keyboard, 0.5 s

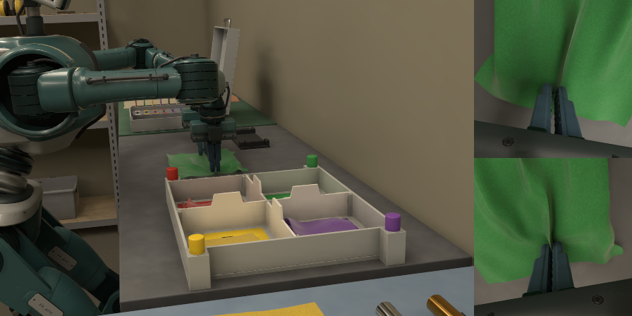R -71 386 1399, 0 100 2, 98 0 20, 2. L -110 387 1579, 0 100 0, -98 0 -20, 6. Base. Camera 401, -1 25 97, 100 4 0

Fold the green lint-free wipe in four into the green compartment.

R> r7 s1 z2 L> r8
